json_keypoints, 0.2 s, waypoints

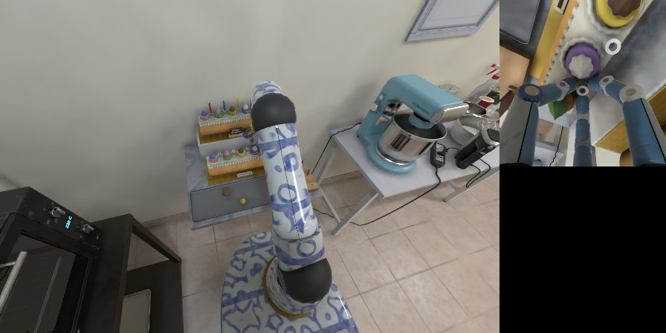R 610 -71 103, -1 0 -100, 100 0 -1, 18, tips 0 -17 146, 15 8 147, -15 9 147. Base. Head -14 51. Camera 14 132 723, 61 -16 -78, -25 -97 0
{"arm": {"points": [610.9, -70.8, 222.5, 590.8, -70.9, 102.7, 629.1, -70.8, 102.4], "thumb": [0.0, -17.1, 146.2], "index": [14.9, 8.3, 146.7], "middle": [-15.1, 8.5, 146.8]}, "base": [0.0, 0.0, 0.000], "head": [-0.251, 0.892]}

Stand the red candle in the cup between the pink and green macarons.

{"arm": {"points": [611.1, -70.9, 232.5, 590.5, -70.9, 112.7, 629.4, -70.8, 112.3], "thumb": [0.0, -16.9, 146.1], "index": [15.2, 8.4, 146.7], "middle": [-14.4, 8.1, 146.8]}, "base": [0.4, 0.4, 0.001], "head": [-0.248, 0.891]}
